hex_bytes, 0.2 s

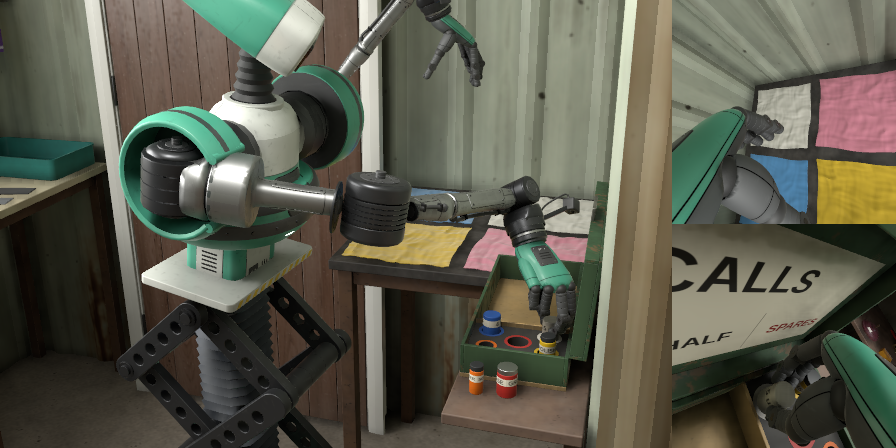R 342 632 1214, 0 100 0, 34 0 -94, 21, tips 15 28 124, 24 64 125, 6 64 126, -10 43 56, -22 42 51. L 247 316 1784, -20 98 -5, -96 -20 -22, 96, tips 15 12 123, 21 -106 124, 4 -106 125, -13 -107 122, -28 -104 102. Base. Camera 1487, -1 34 94, 100 3 0

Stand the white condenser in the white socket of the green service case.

8077FC82C800800800EFE800800800800800800800800800800800800800800800800800800800800800000800800800800800800800800800800800800800800800800800800
